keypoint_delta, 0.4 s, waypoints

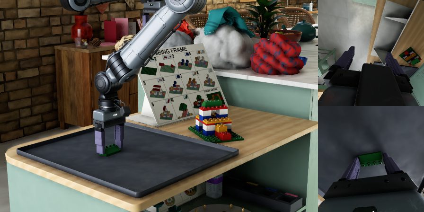R -156 514 1585, -1 100 0, -65 0 -76, 69. L -15 214 2214, 0 100 0, 74 0 -68, 94. Base. Camera 540, 0 24 97, 100 0 0

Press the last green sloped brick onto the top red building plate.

R500498500490500488511500512 B500500500
